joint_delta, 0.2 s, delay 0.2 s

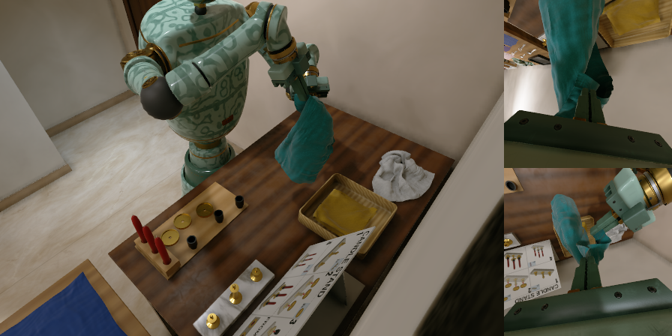R joints 113 26 -74 98 127 -107 104, 508 -40 431, 32 29 -90, -12 96 27, 2. L joints 43 11 -27 127 65 -103 38, 511 21 327, 64 -62 -46, 70 71 2, 2. Torso joints 313. Base. Camera 897 -651 897, -48 50 -72, 74 67 -2

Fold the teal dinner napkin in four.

R432514576513488503322501 L605563516445734435468501 B500500500
